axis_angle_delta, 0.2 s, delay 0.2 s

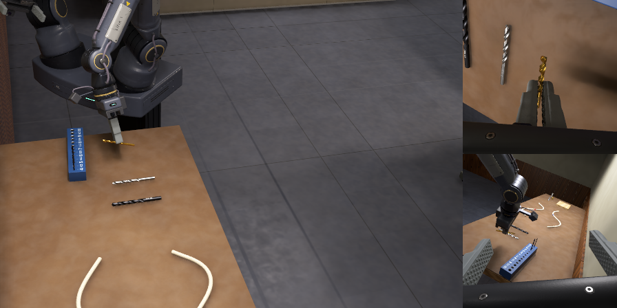R 320 -50 310, 44 89 -7, 83 -38 40, 110. L 424 353 80, 16 39 -91, -55 -73 -41, 5. Camera 1645 1286 1158, -73 -34 -59, -47 88 7

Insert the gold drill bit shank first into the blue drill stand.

right position: -0.1 0.0 0.0; rotation: -0.19 -0.98 -0.06 0.1
left position: 2.0 -2.6 2.3; rotation: -0.60 -0.80 0.07 17.8; gripper: 0.0
